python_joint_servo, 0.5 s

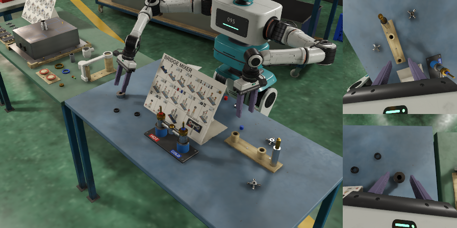R joints 85 52 -101 83 -107 60 -132, 603 -354 64, 35 -6 -93, -17 -99 0, 73. L joints 112 65 -107 101 -81 91 -66, 450 359 211, 1 0 -100, 98 -18 1, 59. Torso joints 382. Base. Camera 1538 1085 1168, -54 -59 -61, -74 67 0
right.servo_j([1.484, 0.904, -1.763, 1.447, -1.867, 1.044, -2.311])
right.gripper.move(0.073)
left.servo_j([1.955, 1.130, -1.861, 1.761, -1.411, 1.593, -1.146])
left.gripper.move(0.059)
torso.move(0.382)
base.move(0.000, 0.000, 0.000)

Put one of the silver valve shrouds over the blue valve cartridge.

right.servo_j([1.478, 0.901, -1.765, 1.443, -1.872, 1.037, -2.307])
left.servo_j([1.922, 1.205, -1.800, 2.098, -1.411, 1.593, -1.582])
left.gripper.move(0.063)
